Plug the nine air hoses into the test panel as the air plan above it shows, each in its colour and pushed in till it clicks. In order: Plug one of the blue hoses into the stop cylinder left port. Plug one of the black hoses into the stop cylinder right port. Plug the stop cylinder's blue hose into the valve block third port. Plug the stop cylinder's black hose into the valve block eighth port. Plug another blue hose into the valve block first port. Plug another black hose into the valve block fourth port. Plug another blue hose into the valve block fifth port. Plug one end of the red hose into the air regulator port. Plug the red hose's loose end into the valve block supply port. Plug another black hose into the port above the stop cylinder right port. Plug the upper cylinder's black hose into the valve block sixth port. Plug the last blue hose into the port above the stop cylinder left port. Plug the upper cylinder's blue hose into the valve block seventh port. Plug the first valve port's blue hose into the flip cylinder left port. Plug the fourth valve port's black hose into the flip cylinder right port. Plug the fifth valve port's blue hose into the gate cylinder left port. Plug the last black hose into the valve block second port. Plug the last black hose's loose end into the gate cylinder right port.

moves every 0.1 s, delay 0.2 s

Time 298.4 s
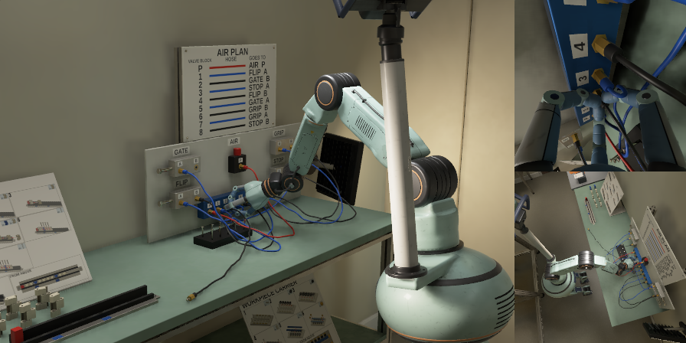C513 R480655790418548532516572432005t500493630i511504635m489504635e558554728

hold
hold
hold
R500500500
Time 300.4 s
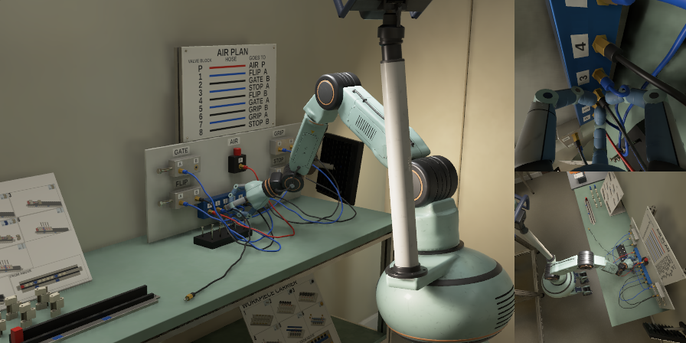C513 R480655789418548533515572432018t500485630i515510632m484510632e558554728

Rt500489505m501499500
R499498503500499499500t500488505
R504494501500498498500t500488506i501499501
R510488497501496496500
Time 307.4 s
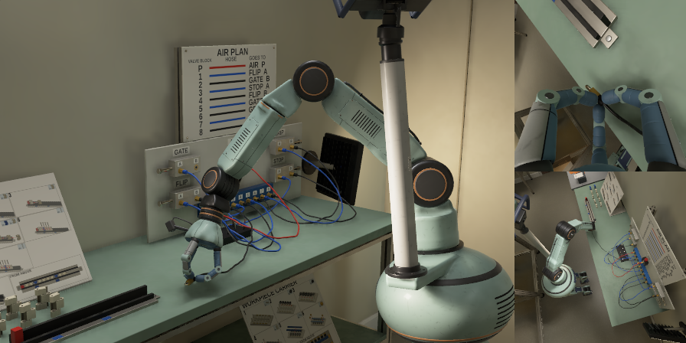C513 R463660641474585453540553574010t500487630i512505632m488505632e536542673

Rm510496493
Rt500504497i489496492m511496492
Ri488495491
R501489503501503501500t500505497m512495491
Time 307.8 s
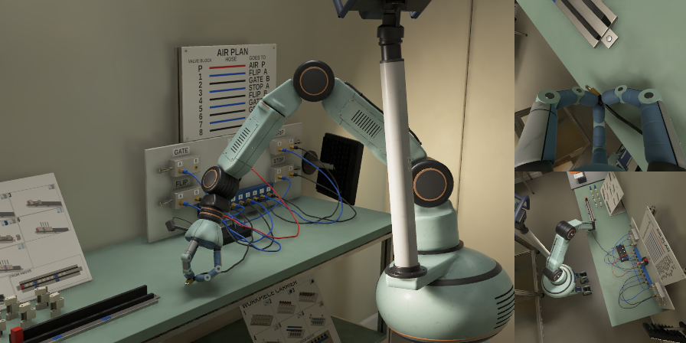C513 R463660641475585453540553574009t500488630i511505632m488505632e536542673

R502475507502507503500
R507470522504513504500
R512473542505519503500
R515477554505523502500
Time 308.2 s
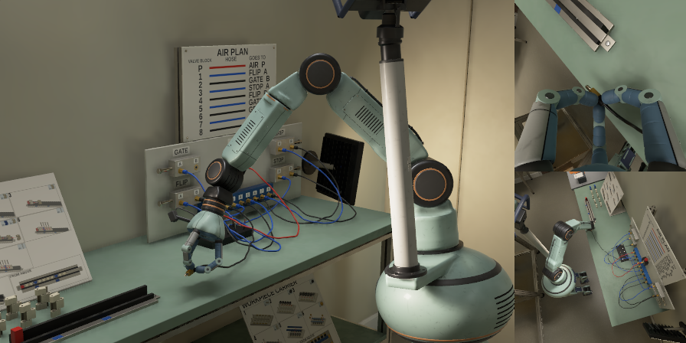C513 R464653643469585457544553572009t500488630i511505632m488505632e540538673

R516481557505524502500
R517483558505524503500
R516483558505523503500
R516484557506523503500
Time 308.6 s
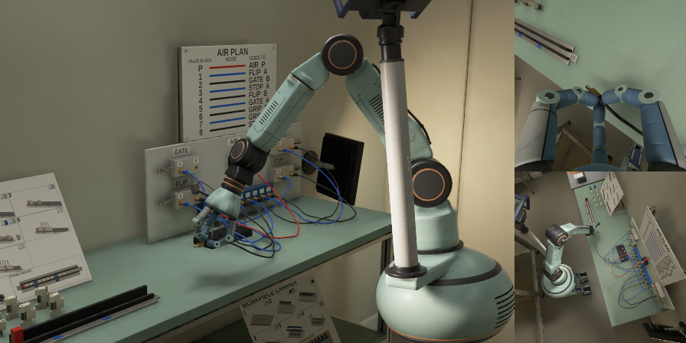C513 R470643667454585476564551557009t500488630i511505632m488505632e555526677

R516485558506524504500
R517485558506524504500
R517485559506524504500
R515484557506523505500
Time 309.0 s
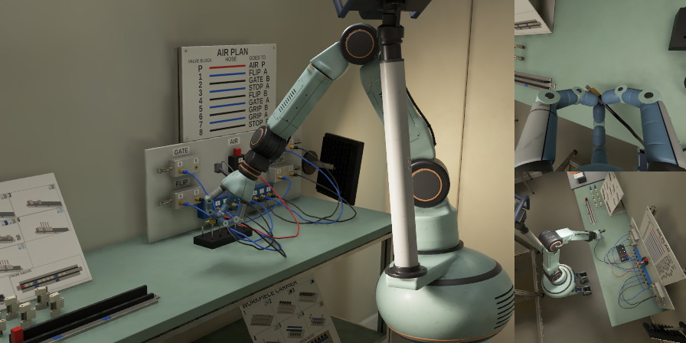C513 R476636692444583500578552536009t500488630i511505632m488505632e567520680

R513484555506522505500
R509481552507521507500
R504477550507520508500
R496469546507519510500
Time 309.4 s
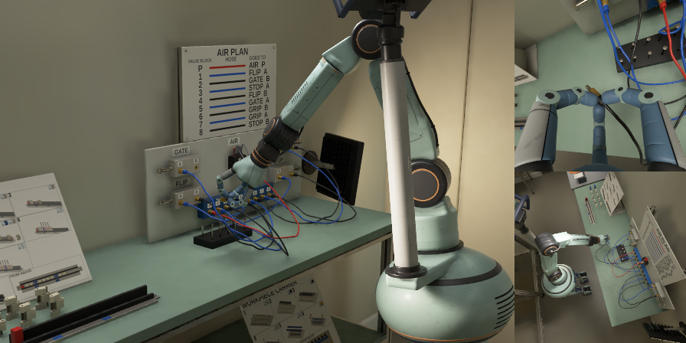C513 R482628717442578525581556513009t500488630i511505632m488505632e574517681

R489464541507517512500
R482467541507517512500
R476474543507517512500
R473490543506516510500
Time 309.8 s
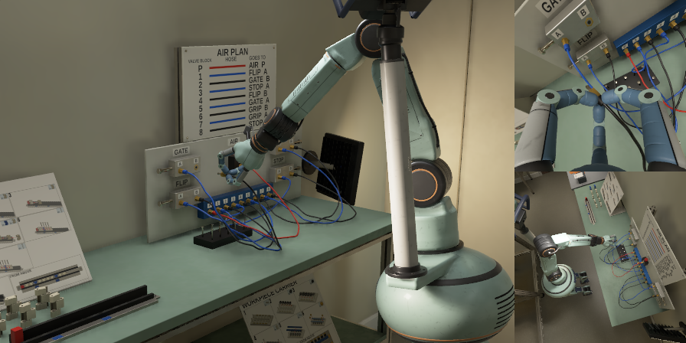C513 R480614737441565548573568498009t500488630i511505632m488505632e577516682

R474507540504514507500
R477519531503511504500
R481526521502507501500
R486521512501504500500
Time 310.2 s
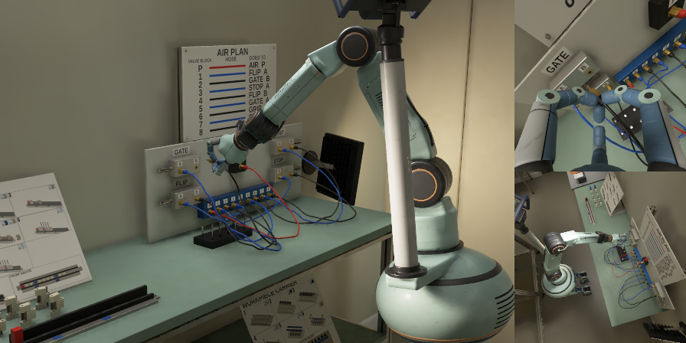C513 R470612755446554565562577488009t500488630i511505632m488505632e567521687

R490511508501503501500
R494504504
hold
hold
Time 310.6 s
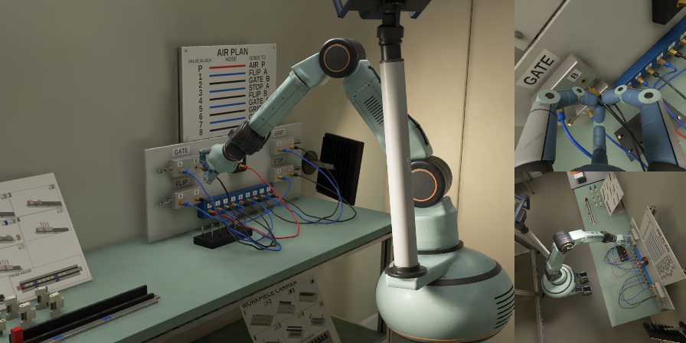C513 R464618761450553569561578485009t500488630i511505632m488505632e556529691

hold
hold
hold
hold
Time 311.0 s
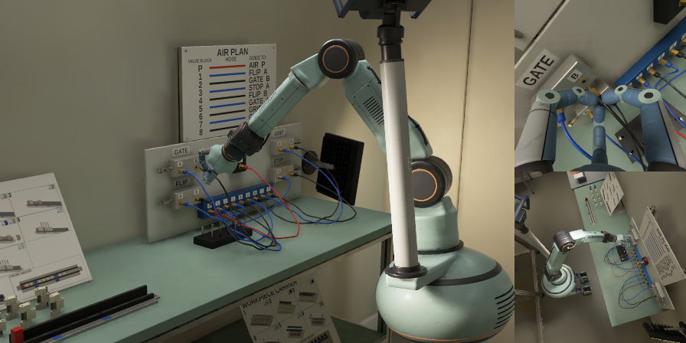C513 R464619761450552569561578485009t500488630i511505632m488505632e556529692

hold
hold
hold
hold
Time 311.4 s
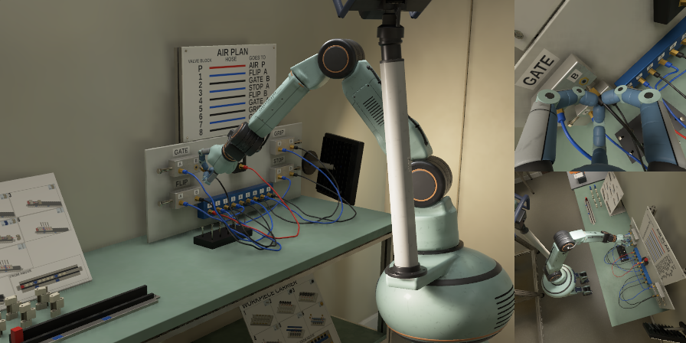C513 R464619761450552569561578485009t500488630i511505632m488505632e556529692

hold
hold
R498500502
R496500504
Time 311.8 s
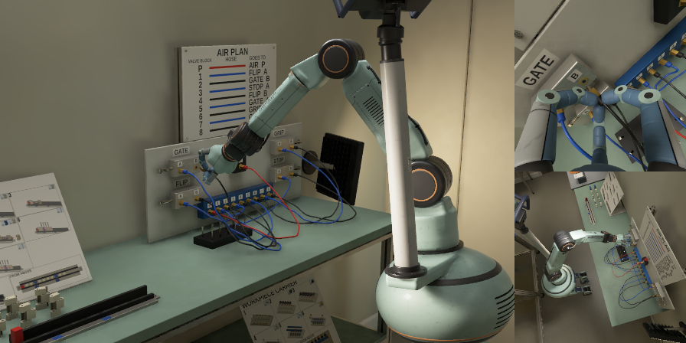C513 R464619761450552569561578485009t500488630i511505632m488505632e556529692

R494501505
R493500506
R494499504
R496497502
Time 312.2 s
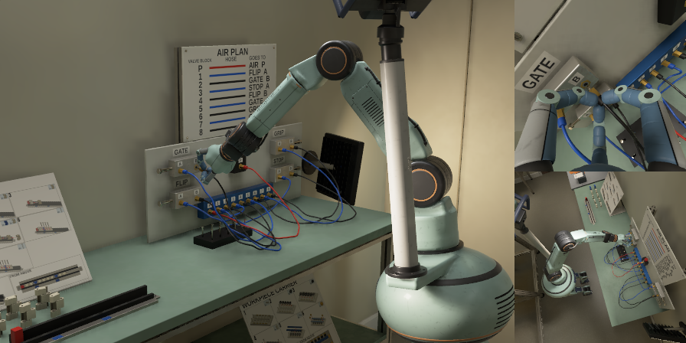C513 R462619762450552569561578485009t500488630i511505632m488505632e555530692

R497495501
R496494501t500503499i487495491
R496495501
R496495501
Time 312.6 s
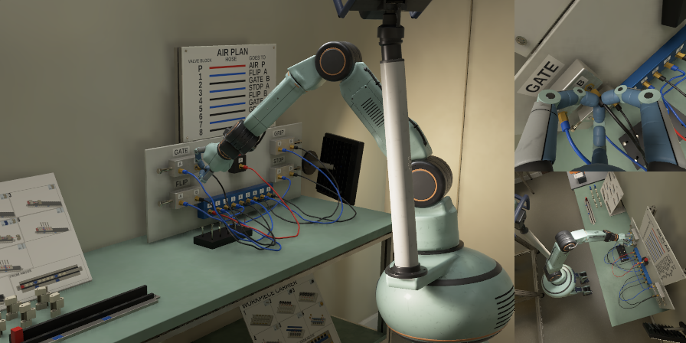C513 R461618763450553569561578485008t500489629i511504632m488505631e554531693

hold
hold
hold
hold
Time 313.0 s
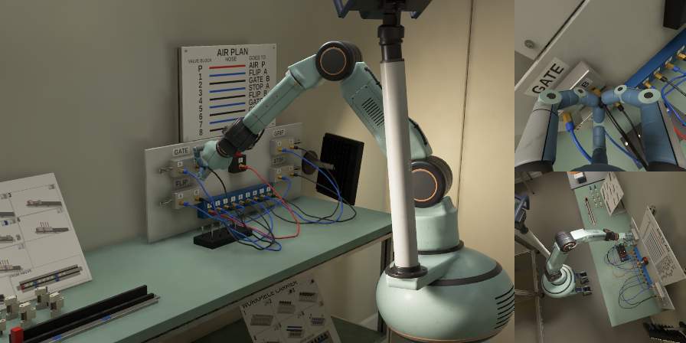C513 R460616763450553569561578485008t500490630i511504631m488504631e554531692

hold
Rt500502498i487496491m512496492
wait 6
R497499503t500506495i482494486m518494487
R495499504t500508494i479492483m520492484
R493499506t500508494i479492482m521492483
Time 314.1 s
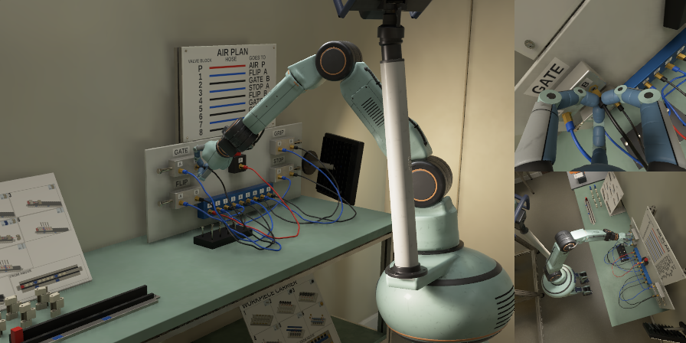C513 R460616763450553569561578485008t500490630i511504631m488504631e554531692

R491500508t500509493i480490483m520491483
R489500510t500508494
R488500511t500507496
R489500510
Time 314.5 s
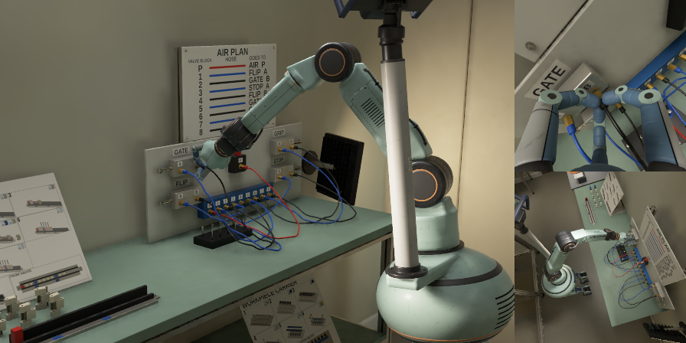C513 R459616764450553569561578485007t500492627i511506631m488505631e553532693

R490500509
R496501505
R501501500
R501501500
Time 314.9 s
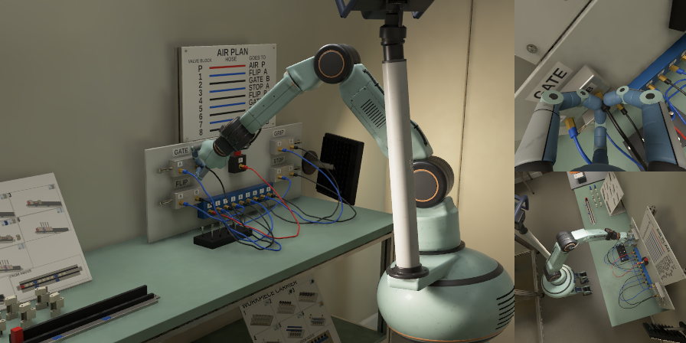C513 R458616765450553569561578485007t500494626i511507630m488507630e552533693

hold
hold
R500500500
hold
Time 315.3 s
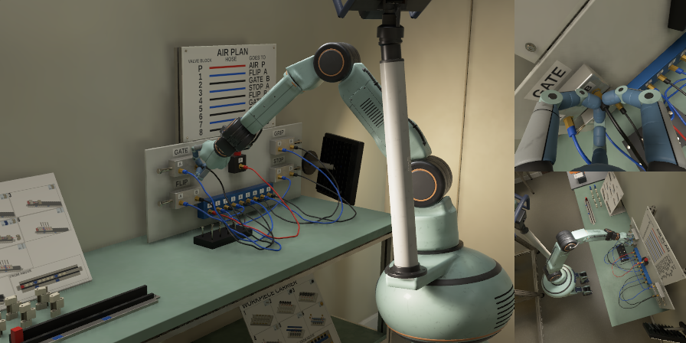C513 R458616764450552569561578485006t500492627i511505631m488505631e553532693

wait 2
Rt500506497i483491486m517492486
Rt500502499i492496495m508496495
R504500498501499501500t500499500i501500500m499500500
R508501494502499502500t500498500i502501500m498501500
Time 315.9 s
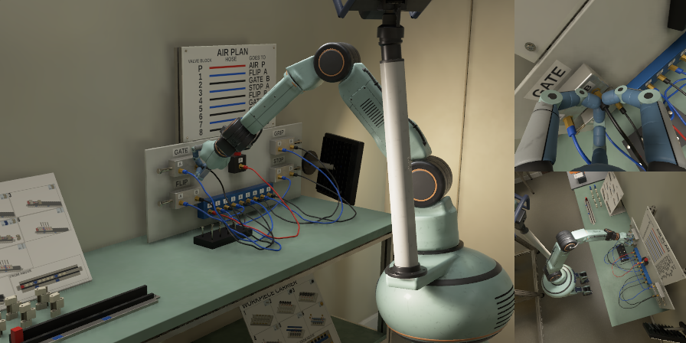C513 R458616764450552569561578485006t500492627i511505632m488505632e553532693

R512503491502498503500
R512504489502498504500
R508502493t500498501i501502500m500501500
R502501497501499501500t500496503m500502500
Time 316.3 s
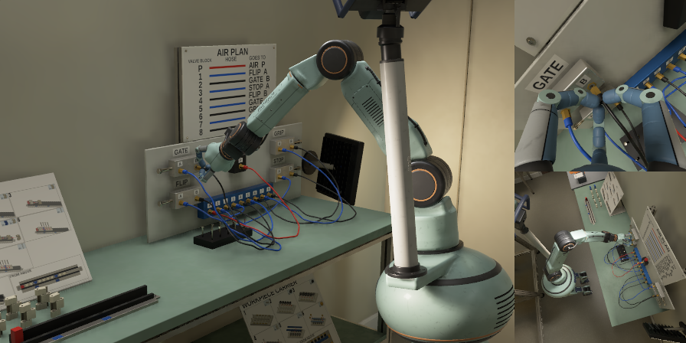C513 R462617761446549569558580488010t500490627i513505632m486505632e555530692

Rt500496504i501502501m500502501
Rt500496504
R501500500t500502503i496498501m504499501
R502501500t500504501m504498500
